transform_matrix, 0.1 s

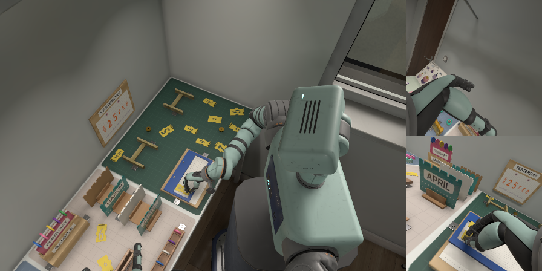R 328 -173 44, 20 30 -93, 87 -50 3, 0, tips 14 34 104, 20 45 106, 6 45 105. L 452 202 586, 44 -85 -28, -89 -45 -1, 81, tips 13 10 103, 18 -89 104, 3 -89 105. Base. Camera 286 329 1196, -1 -55 -83, -100 2 0
right matrix: 0.456 0.867 0.202 0.328 0.814 -0.498 0.299 -0.173 0.359 0.028 -0.933 0.044; gripper: 0.000; thumb: 0.014 0.034 0.104; index: 0.020 0.045 0.106; middle: 0.006 0.045 0.105
left matrix: 0.118 -0.891 0.437 0.452 -0.254 -0.453 -0.854 0.202 0.960 -0.010 -0.280 0.586; gripper: 0.081; thumb: 0.013 0.010 0.103; index: 0.018 -0.089 0.104; middle: 0.003 -0.089 0.105
base: 0.000 0.000 0.000

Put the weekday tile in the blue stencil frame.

right matrix: 0.462 0.867 0.185 0.329 0.814 -0.498 0.299 -0.172 0.351 0.012 -0.936 0.043; thumb: 0.015 0.042 0.101; index: 0.020 0.042 0.104; middle: 0.005 0.042 0.103
left matrix: 0.118 -0.892 0.437 0.452 -0.256 -0.453 -0.854 0.202 0.960 -0.011 -0.281 0.586
